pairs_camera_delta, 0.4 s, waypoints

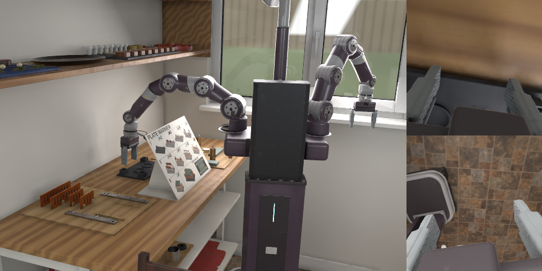R 795 -52 2122, -2 97 26, 99 4 -9, 94. L -371 121 2125, -9 96 28, 38 -23 90, 80. Base. Camera 717, 2 -97 -26

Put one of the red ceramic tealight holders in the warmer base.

R: position x=+1 y=+0 z=+0 | L: position x=+54 y=-50 z=+55 rotation rx=-0.1 ry=+0.1 rz=-0.8 grip=-4 | base forward=+0 left=+0 turn_left=+0.0
